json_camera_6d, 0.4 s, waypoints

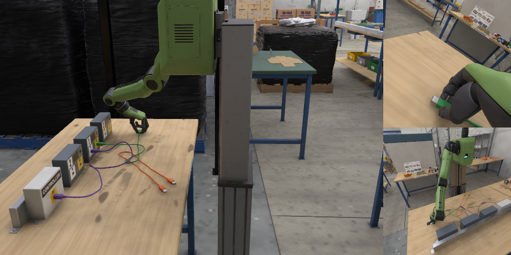R -258 15 1789, 6 90 44, 100 -8 3, 10, tips 16 34 124, 24 60 125, 6 59 125, -10 40 63. Base. Camera 645, -2 -94 -35
{"arm": {"position": [-0.258, 0.015, 1.789], "rotation": [-0.060, -0.432, 0.900, 0.996, -0.079, 0.028], "gripper": 0.010, "thumb": [0.016, 0.034, 0.124], "index": [0.024, 0.060, 0.125], "middle": [0.006, 0.059, 0.125], "ring": [-0.010, 0.040, 0.063]}, "base": [0.000, 0.000, 0.000]}

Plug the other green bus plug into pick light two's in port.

{"arm": {"position": [-0.258, 0.007, 1.786], "rotation": [-0.060, -0.430, 0.901, 0.996, -0.087, 0.025], "gripper": 0.000, "thumb": [0.019, 0.062, 0.113], "index": [0.021, 0.046, 0.120], "middle": [0.005, 0.047, 0.119], "ring": [-0.010, 0.040, 0.059]}, "base": [0.000, 0.000, 0.000]}
